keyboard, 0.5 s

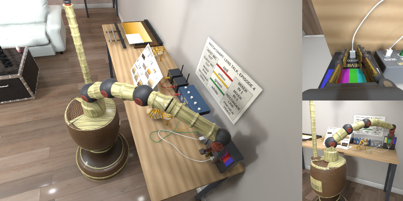R 431 933 394, 20 98 6, -31 0 95, 32. Base. Camera 1854, 6 75 66, 100 -8 0

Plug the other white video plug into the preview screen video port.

> a39 r72 w19 k8 e1 l10
